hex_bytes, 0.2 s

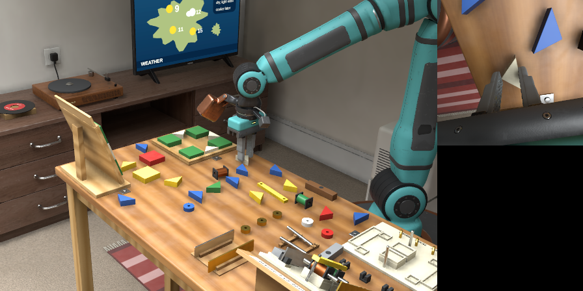R 98 679 1413, 0 100 0, -73 0 -68, 25. Base. Camera 702, 1 42 91, 100 -3 0

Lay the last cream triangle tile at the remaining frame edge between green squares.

7B982C6C2800800800DD5800800800
